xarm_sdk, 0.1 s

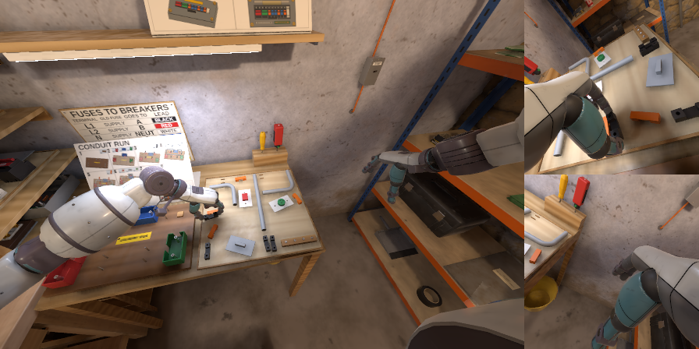R 501 -481 1064, 0 0 -100, 100 0 0, 119, tips 21 -14 152, 30 130 154, 6 130 155. L 556 144 910, 0 0 -100, -21 98 0, 31, tips 21 -22 153, 22 -92 154, 9 -54 80. Base. Head -8 45. Camera 141 -11 1526, 70 -10 -71, -14 -99 0
right.set_servo_cartesian([500.8, -480.6, 1064.4, 179.9, 0.0, 90.0])
right.set_gripper_position(850)
right.move_thumb(21.3, -13.5, 151.9)
right.move_index(30.0, 129.6, 153.6)
right.move_middle(5.7, 130.2, 154.5)
left.set_servo_cartesian([555.7, 144.0, 909.8, -180.0, 0.1, -167.7])
left.set_gripper_position(221)
left.move_thumb(21.3, -22.0, 153.0)
left.move_index(22.1, -92.3, 154.4)
left.move_middle(8.6, -54.3, 79.9)
base.move(0.0, 0.0, 0.0)
head.move(-7.8, 44.9)

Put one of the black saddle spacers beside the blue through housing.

right.set_servo_cartesian([500.5, -480.6, 1064.0, 180.0, 0.0, 90.0])
left.set_servo_cartesian([559.2, 160.7, 921.6, -180.0, 0.1, -160.0])
left.set_gripper_position(115)
left.move_thumb(23.2, -41.6, 149.3)
left.move_index(24.6, -73.5, 150.5)
left.move_middle(8.6, -54.7, 79.4)
base.move(-0.1, 0.2, 0.0)
